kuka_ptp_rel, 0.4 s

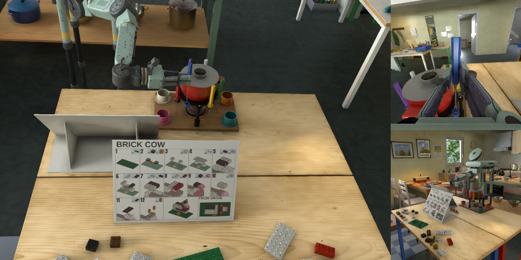R joints -45 111 123 59 138 97 -100, 827 472 279, -8 99 -7, 99 7 -8, 16. Torso joints 591. Base. Camera 1950 341 1139, -69 12 -71, 8 99 9

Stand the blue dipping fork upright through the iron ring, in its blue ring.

PTP_REL {A1 0.23, A2 -0.90, A3 0.55, A4 -0.27, A5 0.68, A6 0.43, A7 -1.21}
GRIP(0.0)
